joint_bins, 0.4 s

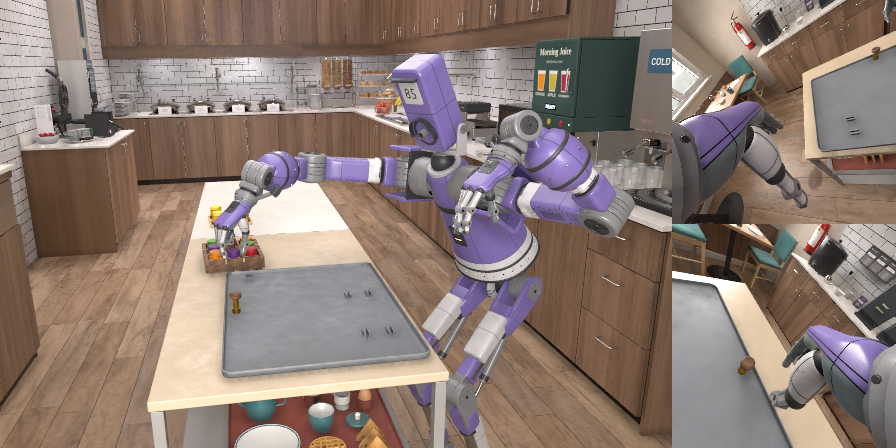R joints 129 32 -90 65 79 -61 26, 716 -162 149, 0 1 -100, 98 19 0, 27, tips 15 18 124, 15 76 125, 6 43 74, -10 40 66. L joints 157 93 -78 118 94 -97 26, 389 392 300, 0 0 -100, -100 0 0, 96, tips 15 12 123, 21 -106 124, 4 -106 125, -13 -107 122. Torso joints 324. Base. Camera 1301 1219 632, -53 -80 -27, -83 56 -2

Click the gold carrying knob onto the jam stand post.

117 88 119 86 120 142 138 71 128 128 128 128 128 128 128 128 128 128 128 128 128 128 128 129 128 128 129 255 128 128 128 128 128 128 128 128 128 128 128 128 129 128 128 128
